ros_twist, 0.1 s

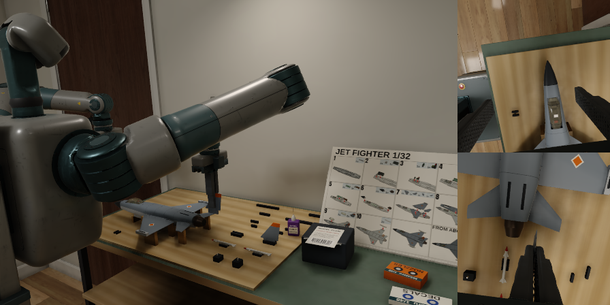R 535 -111 917, 0 0 -100, 100 -1 0, 3. L 455 299 990, 0 1 -100, 100 0 0, 128. Base. Camera -350 -816 1315, 80 57 -20, 57 -82 -6

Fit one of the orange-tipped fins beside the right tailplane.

right_twist: {linear: {x: -0.055, y: 0.154, z: 0.059}, angular: {x: 0.00, y: 0.00, z: 0.00}}
right_gripper: {position: 0.004}
left_twist: {linear: {x: 0.000, y: 0.000, z: 0.000}, angular: {x: 0.00, y: 0.00, z: 0.00}}
left_gripper: {position: 0.128}
cmd_vel: {linear: {x: 0.000, y: 0.000}, angular: {z: 0.00}}
